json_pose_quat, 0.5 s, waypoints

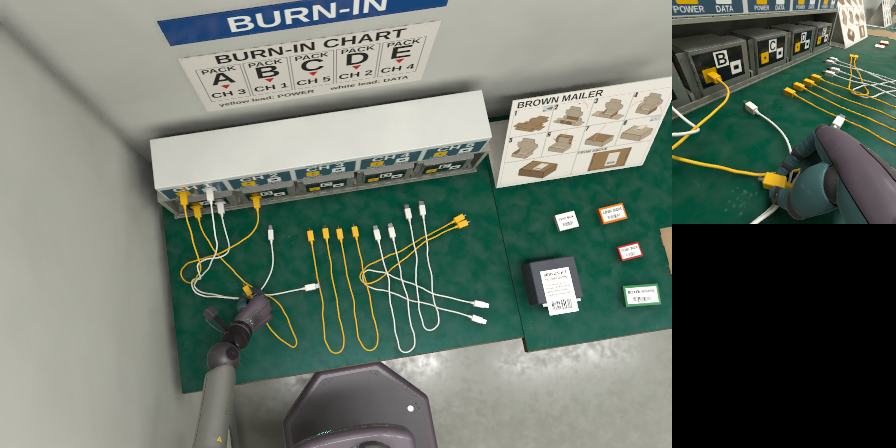R 511 235 19, 50 20 -84, 37 -93 0, 4, tips 15 33 125, 16 58 126, 7 45 63, -10 43 56, -22 42 51. Base. Camera 363 34 1581, 18 -4 -98, -17 -99 0
{"arm": {"position": [0.511, 0.235, 0.019], "rotation": [0.054, -0.943, -0.179, -0.274], "gripper": 0.004, "thumb": [0.015, 0.033, 0.125], "index": [0.016, 0.058, 0.126], "middle": [0.007, 0.045, 0.063], "ring": [-0.010, 0.043, 0.056], "little": [-0.022, 0.042, 0.051]}, "base": [0.000, 0.000, 0.000]}

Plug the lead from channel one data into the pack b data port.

{"arm": {"position": [0.470, 0.240, 0.061], "rotation": [0.076, -0.924, -0.219, -0.303], "gripper": 0.000, "thumb": [0.017, 0.052, 0.119], "index": [0.019, 0.040, 0.120], "ring": [-0.011, 0.043, 0.055], "little": [-0.021, 0.042, 0.051]}}
